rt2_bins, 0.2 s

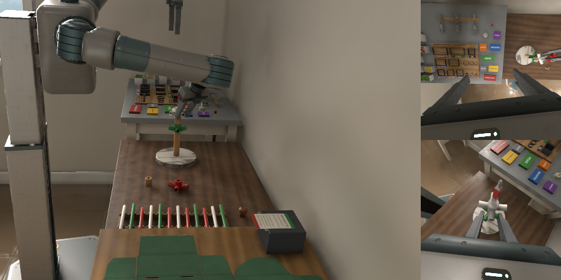R 500 111 234, -19 49 -85, 94 35 -1, 38. L 534 491 550, 0 0 -100, 0 -100 0, 128. Base. Camera 82 -1501 803, 30 87 -38, 95 -30 8

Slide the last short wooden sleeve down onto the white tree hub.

0 131 119 141 128 128 128 179 128 128 128 128 128 128 0 128 128 128
